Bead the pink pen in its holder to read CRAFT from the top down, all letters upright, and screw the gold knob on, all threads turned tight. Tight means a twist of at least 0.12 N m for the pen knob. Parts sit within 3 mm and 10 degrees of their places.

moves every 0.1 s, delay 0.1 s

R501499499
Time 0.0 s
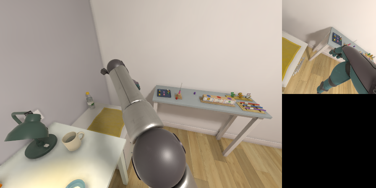C534 R478588378500600500540500592096t515488623i521606624m504606625r487607622l472604602e505552271 E524534

Rm500498500
Ri498500500m500481499r500489501l500498501
Ri496500500m500456485r500458494l502476507
R500499498i495500500m502446462r502437467l506446496
Rm502461457r503451448l507440468
Ri498500500m502484470l505463455
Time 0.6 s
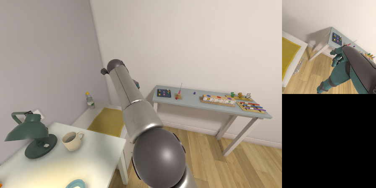C534 R478588378500600500540500592080t515488623i517606624m504560608r488560612l474575609e505552272 E524534

Rl501490466
Rm500499494
Rm500500496r500500498l500502495
R501498499m500500497r500501496l501501497
R501496499r500501496e499497501
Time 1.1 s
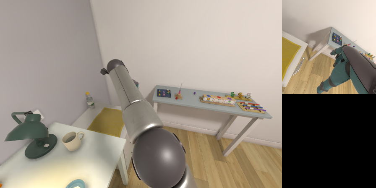C534 R478588378500600500540500592072t515488623i515606624m506544575r490540569l478539561e505552272 E524534

R501492499r500500498l500500499e499494501
R501488499r500500499e499489500
R500484498e499485500
R500479498e499480500
R500475498e500476501
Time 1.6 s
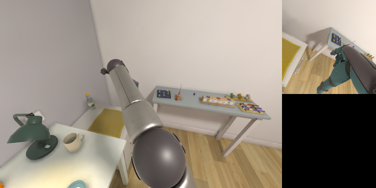C534 R478588378500600500540500592072t515488623i515606624m506544574r490540566l479539560e505552271 E524534

R501471499e500474501
R501467499e500473502
R501465499e499473502
R501466499e499473502
R501469499e499472501
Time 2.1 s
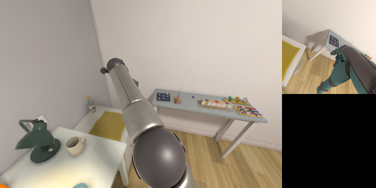C534 R478587378500600500540500592072t515488623i515606624m506544574r490540566l479539560e505553272 E524534

R501469499e499471501
R500468498e500471501
R500470498e500471501
R500470498e499472501
R501470499e499472501
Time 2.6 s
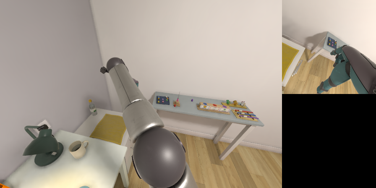C534 R478587378500600500540500592072t515488623i515606624m506544574r490540566l479539560e505552272 E524534

R501471499e499472500
R501470499e499472501
R501471498e499472500
R501471498e499472500
R500470498e499472501
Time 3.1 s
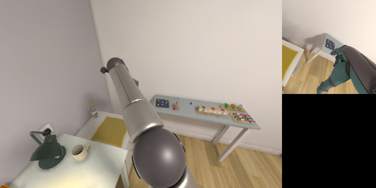C534 R478587378500600500540500592072t515488623i515606624m506544574r490540566l479539560e505553272 E524534

R500470498e499472501
R500471499e499472501
R501470499e499472501
R501470499e499472501
R501469498e500472501
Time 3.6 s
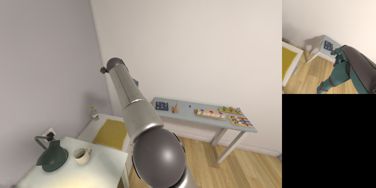C534 R478587378500600500540500592072t515488623i515606624m506544574r490540566l479539560e505553272 E524534

R501470498e500472501
R501471498e499472500
R501470498e499472501
R501471498e499472501
R500470498e499472501
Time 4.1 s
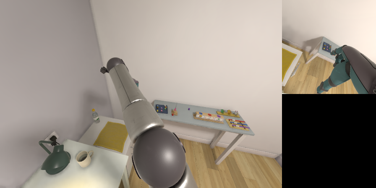C534 R478587378500600500540500592072t515488623i515606624m506544574r490540566l479539560e505553272 E524534

R501470499e499472501
R501469499e499472501
R501470498e499472501
R501470498e499472501
R501471498e499472500
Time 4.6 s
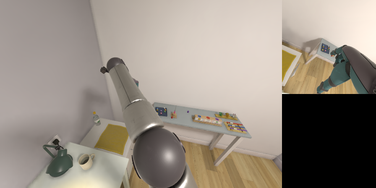C534 R478587378500600500540500592072t515488623i515606624m506544574r490540566l479539560e505553272 E524534

R500471498e499472501
R500471498e499472501
R501470498e499472501
R501470498e499472501
R501470498e499472501
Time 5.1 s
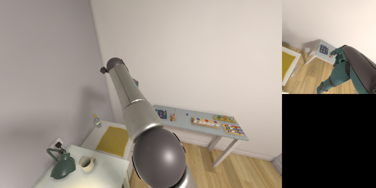C534 R478587378500600500540500592072t515488623i515606624m506544574r490540566l479539560e505553272 E524534

R501470498e499472501
R501471498e499472501
R501474498e499472500
R501478498e499473500
R501483498e499479500
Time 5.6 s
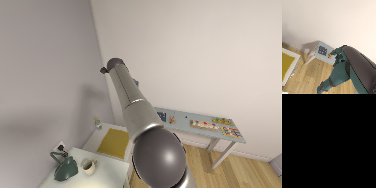C534 R478587378500600500540500592072t515488623i515606624m506544574r490540566l479539560e505553272 E524534

R501487498e499486500
Re499493501
hold
hold
hold
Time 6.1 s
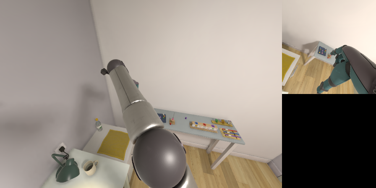C534 R478588378500600500540500592072t515488623i515606624m506544574r490540566l479539560e505552271 E524534

R501498499
R504500501
R511505505501501499500
R522513511501501498500
R535522518501502497500e507500509
R549531524501502495500e512500513
R562540528502502494500e516500515
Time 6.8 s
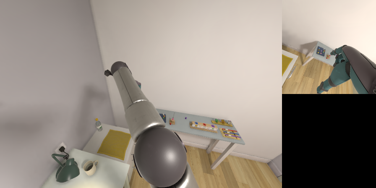C534 R483592382502600501541499591072t515488623i515606624m506544574r490540566l479539560e506552273 E524534

R575549528502502492500e519500517
R585557525501501492500e523500518
R594565519500499491500e526499519
R600573511499497491500e530499519
R602580500498495491500e534499518
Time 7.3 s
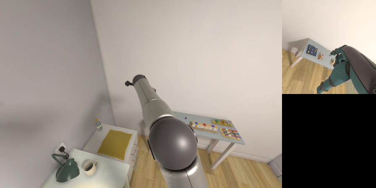C534 R512612393512599501542494590072t515488623i515606624m506544574r490540566l479539560e514551279 E524534

R600585486497493492500e537499517
R595588471495490495500e540499515
R588589457494488497500e543499513
R585583446495488499500e545500511
R585573440497489501500e547500508
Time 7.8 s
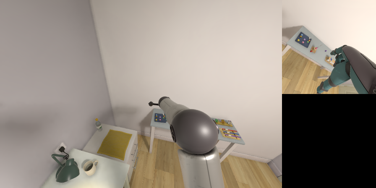C534 R552646388522598498532495595072t515488623i515606624m506544574r490540566l479539560e529551285 E524534

R582562434498490503500e548500505
R573555427498491506500
R558549421499491509500e547500498
R541544417499492512500e546501495
R523538416500493515500e543501492
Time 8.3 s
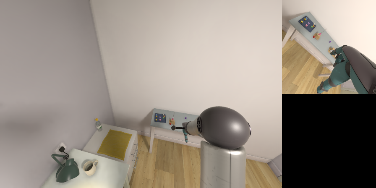C534 R582672363518598497519500598072t515488623i515606624m506544574r490540566l479539560e547551287 E524534

R508532418500494517500e542501490
R496525423501494518500e539500489
R487517430501495519500
R480511438502496519500
R477506447502497517500
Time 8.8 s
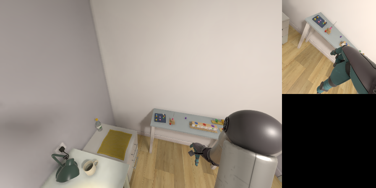C534 R586685332497600498510502600072t515488623i515606624m506544574r490540566l479539560e562551284 E524534

R477502457502498515500
R480500466502499513500
R484498476502500510500
R490499484
R495499492501500503500
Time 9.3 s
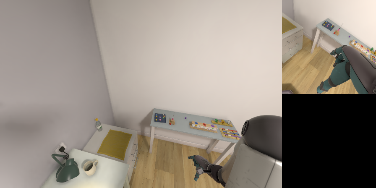C534 R577686315477597501507501600072t515488623i515606624m506544574r490540566l479539560e570551280 E524534

hold
hold
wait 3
R500499498
R500499497
hold
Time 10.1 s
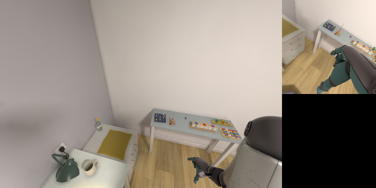C534 R576686314475597502507500600072t515488623i515606624m506544574r490540566l479539560e571551280 E524534

hold
R500499499
hold
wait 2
B504500501
B511501502
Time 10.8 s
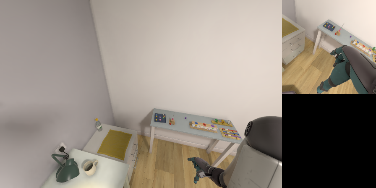C534 R576686313475597502507500600072t515488623i515606624m506544574r490540566l479539560e571551280 E524534

B519502503
B526503505
B532503506
B538504507
B544505509
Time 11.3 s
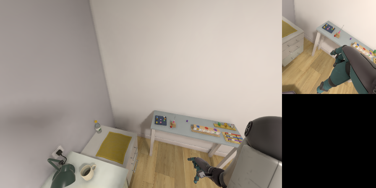C534 R576685314475597502507500600072t515488623i515606624m506544574r490540566l479539560e571551278 E524534

B549505510
B554505510
B558506511
B561507512
B564507512
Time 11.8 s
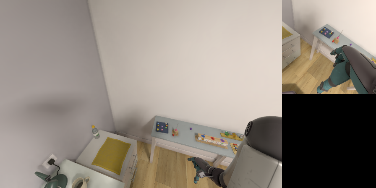C534 R576686313475597502507500600072t515488623i515606624m506544574r490540566l479539560e570551277 E524534

B566507513
B567507513
B567507513
B567507513
B566507513
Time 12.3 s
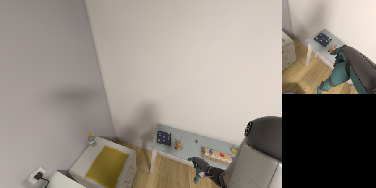C534 R576686313475597502507500600072t515488623i515606624m506544574r490540566l479539560e571551280 E524534

B564507512
B561506512
B557506511
B553506510
B549505509
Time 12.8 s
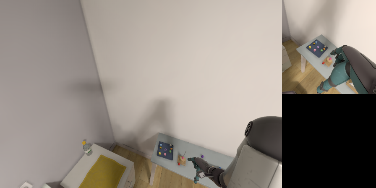C534 R575686313475597502507500600072t515488623i515606624m506544574r490540566l479539560e570551276 E524534

B544504509
B538504508
B531504506
B524503504
B518502503
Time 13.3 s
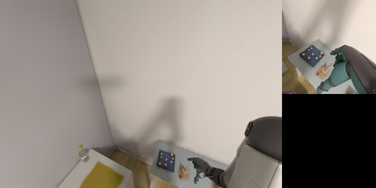C534 R575686313475597502507500600072t515488623i515606624m506544574r490540566l479539560e571551277 E524534

B511501502
hold
hold
hold
E492510
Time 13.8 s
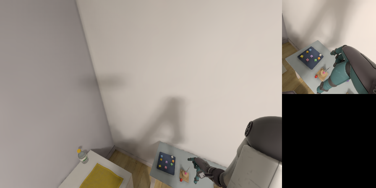C534 R575685313475597502507500600072t515488623i515606624m506544574r490540566l479539560e571551279 E524534

E474535
E452565
E437585
E437584
E454562
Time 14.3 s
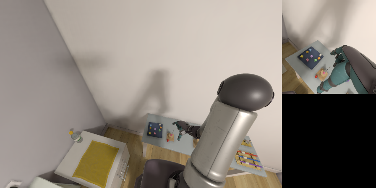C549 R556679330475597497486500599072t515488623i515606624m506544574r490540566l479539560e559545297 E512549

hold
hold
hold
hold
hold
hold
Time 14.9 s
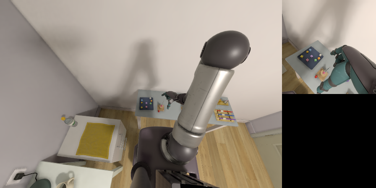C559 R543676340475597493474500597072t515488623i515606624m506544574r490540566l479539560e550541306 E505559

R496505502500499500500t500502501i500498501
R491512507500498500500t500512502i500489502
R482523515500497500500t500512501i500488501
R474534522500495500500t500512501i500490500
R468542527500494500500i500494499
R465546530500493500500i500491499
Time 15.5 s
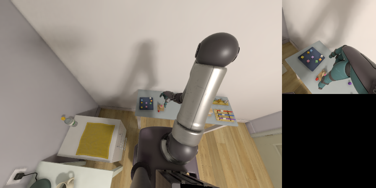C559 R539682344476597493471500596053t515500626i515592626m506544574r490540566l479539560e549547313 E505559

R464548531500493500500t500503498i500489500
R463548531501493500500t500507499i500489500
R463549531501493500500t500509500i500488500
R463549531501493500500t500511500i500488500
R463549532501493500500t500510500i500488500e478550529
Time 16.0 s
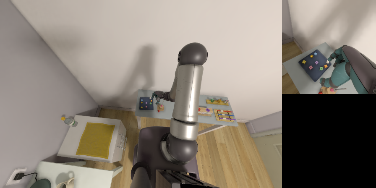C559 R525701356476597490462500592035t515510625i515576626m506544574r490540566l479539560e544565330 E505559

R463548532501493500500t500509500i500494500e478551525
R463548532500493500500t500510500i500496500e479552522
R463548531500493500500t500504500
R464547531500493500500t500510498i501488497m500500499r500500499l500500499
R466545529501494500500t500505500i500499500m500499500r499500500l501500500
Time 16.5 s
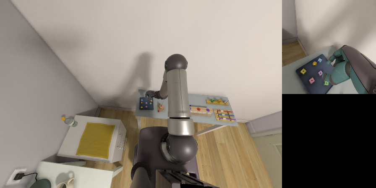C559 R510721369478597487453501588016t515524625i516565626m506544574r490540566l479539560e536585340 E505559

R472537524501495500500t501509498i501493498m500500499r500500499l500500499
R480527518t500500501i499506501m500500501r500500501l501500500
R488515510l500499500
Rl500500501
R499502501
